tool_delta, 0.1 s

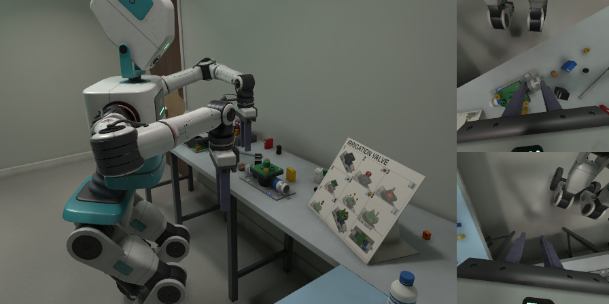R -23 469 814, 0 100 0, -22 0 98, 39. L 62 468 1262, 1 100 0, -26 1 97, 40. Base. Camera 616, -1 36 93, 100 2 0

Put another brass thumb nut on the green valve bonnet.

R500500500500500500500 L516552500499501482500 B500500500
